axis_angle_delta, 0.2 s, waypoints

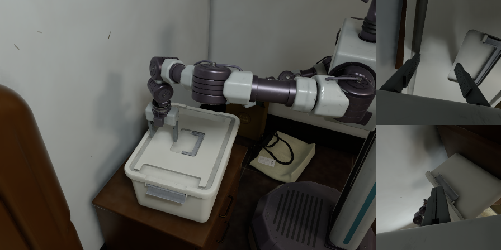R 519 -154 170, 74 65 -19, -40 20 -89, 0. L 629 205 224, 3 -7 -100, -99 -12 -2, 81. Camera 160 1020 1072, 32 -69 -65, -91 -41 0

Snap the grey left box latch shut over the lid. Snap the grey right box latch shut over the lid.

right position: -0.2 1.3 0.8; rotation: -0.17 -0.69 0.70 13.2
left position: -4.1 9.1 2.0; rotation: -0.84 -0.41 0.35 25.6; gripper: 4.6
